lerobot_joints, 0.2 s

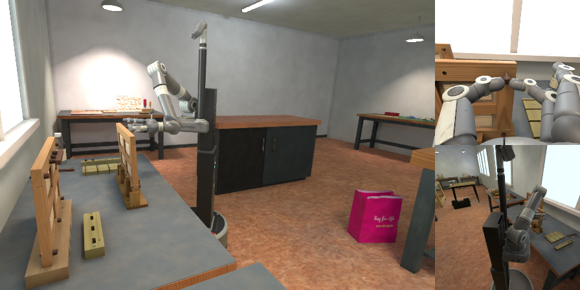R joints -55 49 36 128 92 -131 113, 308 538 314, 86 51 1, 51 -86 0, 7, tips 0 -17 158, 30 95 176, 0 13 160, -30 95 176. Torso joints 869. Base. Camera -348 1955 567, 9 -97 -22, -99 -10 5
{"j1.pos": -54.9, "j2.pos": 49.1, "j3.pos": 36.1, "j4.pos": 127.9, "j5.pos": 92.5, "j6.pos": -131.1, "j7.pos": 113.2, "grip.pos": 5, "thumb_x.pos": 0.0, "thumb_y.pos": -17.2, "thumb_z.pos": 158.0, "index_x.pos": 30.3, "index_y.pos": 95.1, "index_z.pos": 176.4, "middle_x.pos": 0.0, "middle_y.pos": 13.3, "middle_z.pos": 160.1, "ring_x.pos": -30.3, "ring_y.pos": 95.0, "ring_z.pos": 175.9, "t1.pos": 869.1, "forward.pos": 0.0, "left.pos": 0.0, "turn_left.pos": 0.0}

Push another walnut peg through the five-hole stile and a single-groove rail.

{"j1.pos": -53.9, "j2.pos": 49.4, "j3.pos": 36.2, "j4.pos": 127.2, "j5.pos": 90.6, "j6.pos": -130.0, "j7.pos": 111.8, "grip.pos": 0, "thumb_x.pos": 0.0, "thumb_y.pos": -5.6, "thumb_z.pos": 151.0, "index_x.pos": 30.3, "index_y.pos": 96.1, "index_z.pos": 176.0, "middle_x.pos": 0.0, "middle_y.pos": -3.7, "middle_z.pos": 150.6, "ring_x.pos": -30.3, "ring_y.pos": 97.0, "ring_z.pos": 174.9, "t1.pos": 869.1, "forward.pos": 0.1, "left.pos": 0.0, "turn_left.pos": 0.0}
